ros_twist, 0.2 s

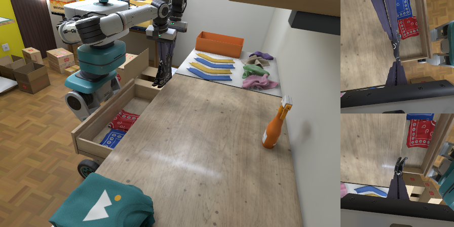R 438 -64 1044, 0 31 -95, -100 0 0, 3. L 438 38 1043, 0 -17 -99, -100 0 0, 3. Base. Camera 803 -1044 1466, -24 78 -58, 93 35 9

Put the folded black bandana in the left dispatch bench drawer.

right_twist: {linear: {x: -0.143, y: -0.034, z: -0.035}, angular: {x: 0.03, y: 0.20, z: 0.02}}
right_gripper: {position: 0.000}
left_twist: {linear: {x: -0.147, y: -0.029, z: -0.033}, angular: {x: 0.08, y: 0.15, z: 0.00}}
left_gripper: {position: 0.000}
cmd_vel: {linear: {x: 0.000, y: 0.000}, angular: {z: 0.00}}
